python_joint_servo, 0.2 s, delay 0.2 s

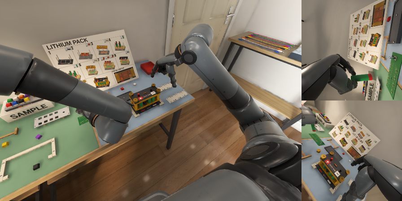R joints 19 54 3 130 63 -92 18, 517 -265 167, 1 1 -100, 92 40 1, 71, tips 17 -13 122, 29 105 124, 6 44 75, -13 40 67. L joints 123 23 -122 112 -132 104 -79, 537 110 124, 50 74 -46, -81 20 -55, 4, tips 17 -32 123, 25 -60 125, 6 -45 63, -14 -43 57. Torso joints 550. Base. Camera 124 -32 503, 63 -27 -73, -39 -92 0
right.servo_j([0.328, 0.945, 0.051, 2.271, 1.097, -1.613, 0.307])
right.gripper.move(0.071)
right.move_thumb(0.017, -0.013, 0.122)
right.move_index(0.029, 0.105, 0.124)
right.move_middle(0.006, 0.044, 0.075)
right.move_ring(-0.013, 0.040, 0.067)
left.servo_j([2.148, 0.407, -2.126, 1.954, -2.304, 1.815, -1.385])
left.gripper.move(0.004)
left.move_thumb(0.017, -0.032, 0.123)
left.move_index(0.025, -0.060, 0.125)
left.move_middle(0.006, -0.045, 0.063)
left.move_ring(-0.014, -0.043, 0.057)
torso.move(0.550)
base.move(0.000, 0.000, 0.000)

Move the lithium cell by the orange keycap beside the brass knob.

right.servo_j([0.326, 0.944, 0.051, 2.272, 1.096, -1.612, 0.306])
right.move_index(0.029, 0.105, 0.123)
right.move_ring(-0.013, 0.041, 0.067)
left.servo_j([2.167, 0.245, -2.082, 1.907, -2.333, 1.730, -1.573])
left.gripper.move(0.000)
left.move_thumb(0.019, -0.043, 0.120)
left.move_index(0.024, -0.051, 0.121)
left.move_middle(0.006, -0.044, 0.064)
